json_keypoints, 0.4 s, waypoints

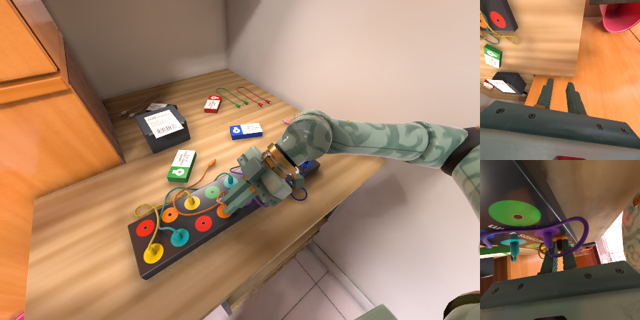R 418 -71 44, -6 78 -62, -100 -8 0, 11. L 451 273 169, 50 -1 -87, 0 100 0, 26. Base. Head -20 47. Camera 231 -27 382, 64 -24 -73, -34 -94 0
{"right": {"points": [425.7, -164.4, 119.0, 433.6, -69.7, 44.1, 403.0, -72.1, 44.2]}, "left": {"points": [391.5, 273.6, 272.8, 451.0, 295.8, 168.5, 450.9, 250.2, 168.7]}, "base": [0.0, 0.0, 0.000], "head": [-0.351, 0.816]}

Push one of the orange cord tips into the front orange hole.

{"right": {"points": [425.9, -163.4, 114.2, 427.9, -70.3, 37.8, 407.7, -71.9, 38.0]}, "left": {"points": [392.3, 273.6, 272.8, 451.8, 295.8, 168.4, 451.6, 250.1, 168.6]}}
